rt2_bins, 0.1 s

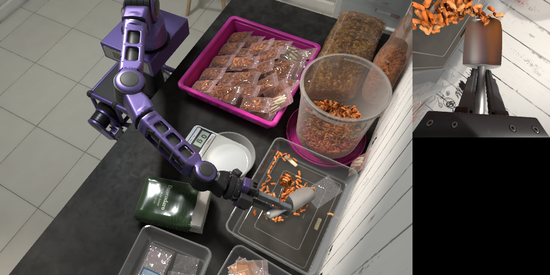R 748 -394 135, 94 19 -29, 16 51 85, 16. Camera 801 -807 1114, -31 44 -84, 86 50 -6

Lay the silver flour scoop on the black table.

0 128 130 132 111 121 134 255
